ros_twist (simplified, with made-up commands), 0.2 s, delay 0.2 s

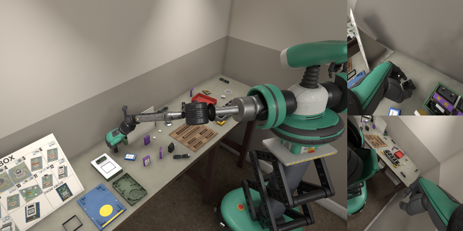R 211 -330 322, 1 0 -100, 71 71 0, 3, tips 15 34 124, 16 60 125, 6 43 74, -10 40 66, -22 39 60. L 304 869 53, 26 2 -97, 10 -100 0, 16, tips 15 -25 124, 15 -69 126, 6 -43 74, -10 -40 66, -21 -39 59. Base. Camera -658 815 964, 76 -21 -62, -27 -96 0

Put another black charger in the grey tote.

right_twist: {linear: {x: 0.000, y: 0.000, z: 0.000}, angular: {x: 0.00, y: 0.00, z: 0.00}}
right_gripper: {position: 0.003}
right_thumb: {thumb_x: 0.000, thumb_y: 0.000, thumb_z: 0.000}
right_index: {index_x: 0.000, index_y: 0.000, index_z: 0.000}
right_middle: {middle_x: 0.000, middle_y: 0.000, middle_z: 0.000}
right_ring: {ring_x: 0.000, ring_y: 0.000, ring_z: 0.000}
right_little: {little_x: 0.000, little_y: 0.000, little_z: 0.000}
left_twist: {linear: {x: 0.000, y: 0.000, z: 0.000}, angular: {x: 0.00, y: 0.00, z: 0.00}}
left_gripper: {position: 0.016}
left_thumb: {thumb_x: 0.000, thumb_y: 0.000, thumb_z: 0.000}
left_index: {index_x: 0.000, index_y: 0.000, index_z: 0.000}
left_middle: {middle_x: 0.000, middle_y: 0.000, middle_z: 0.000}
left_ring: {ring_x: 0.000, ring_y: 0.000, ring_z: 0.000}
left_little: {little_x: 0.000, little_y: 0.000, little_z: 0.000}
cmd_vel: {linear: {x: 0.000, y: 0.000}, angular: {z: 0.00}}
